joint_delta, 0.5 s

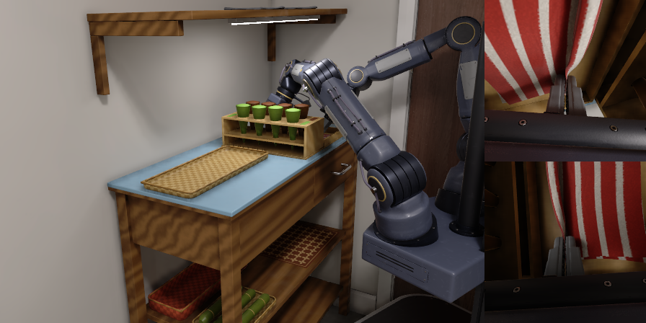R joints -55 27 -26 101 16 32 2, 465 75 26, 35 47 -81, 35 -87 -35, 2. L joints -16 52 15 51 -60 88 -130, 643 148 25, 24 45 -86, -36 86 35, 2. Torso joints 264. Base. Camera -595 1133 412, 78 -55 -30, -59 -81 -2

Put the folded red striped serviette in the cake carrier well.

R502493498497497512500524 L494504500486501509495524 B500500500
